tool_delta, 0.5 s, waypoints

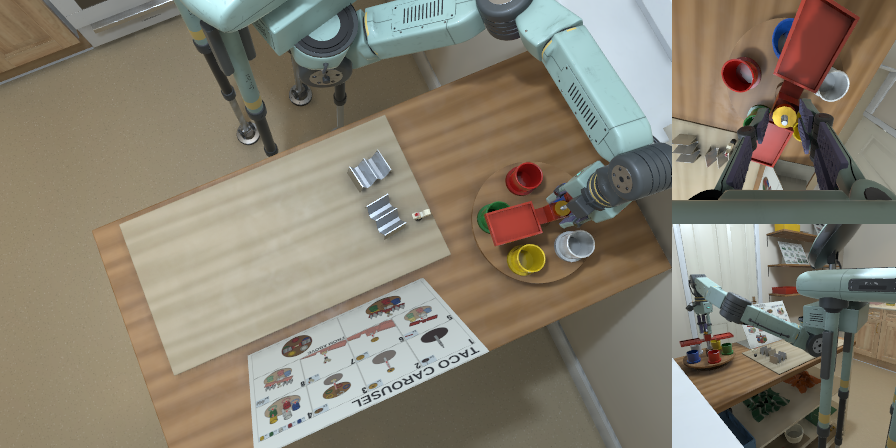R 433 926 193, -1 100 0, 63 1 -77, 38. Base. Camera 1120, 0 99 17, 100 0 0

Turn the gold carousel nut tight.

R500500499500500434480 B500500500
